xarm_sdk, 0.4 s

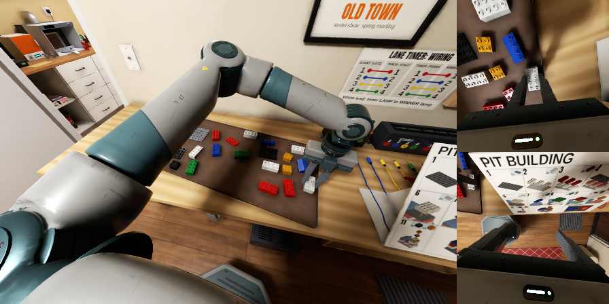R 415 -438 253, 0 0 -100, 0 -100 0, 128. L 530 -124 27, 0 0 -100, -4 -100 0, 30. Base. Head 23 46. Camera 129 29 500, 64 28 -72, 39 -92 0
right.set_servo_cartesian([415.1, -437.6, 252.8, -179.9, 0.1, 0.0])
right.set_gripper_position(850)
left.set_servo_cartesian([530.1, -123.8, 26.9, 179.8, -0.2, -2.3])
left.set_gripper_position(202)
base.move(0.0, 0.0, 0.0)
head.move(23.1, 45.5)

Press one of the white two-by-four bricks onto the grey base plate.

right.set_servo_cartesian([415.0, -437.6, 252.8, -179.9, 0.1, 0.0])
left.set_servo_cartesian([538.1, -69.4, 69.7, 179.7, 0.2, -1.8])
left.set_gripper_position(1)
